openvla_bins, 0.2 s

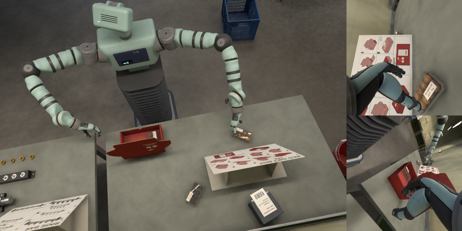R -457 114 1276, 14 71 69, 98 -19 -1, 40, tips 12 13 104, 18 66 105, 3 66 105. L 375 73 1269, 50 55 67, 43 -83 35, 74, tips 13 4 105, 18 -83 106, 3 -82 105. Base. Camera 2096, -9 -43 -90

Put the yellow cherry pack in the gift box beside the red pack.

128 128 128 128 128 128 126 128 128 128 128 128 128 128 128 128 141 143 142 129 129 129 255 128 129 128 128 127 128 128 127 128 128 128 128
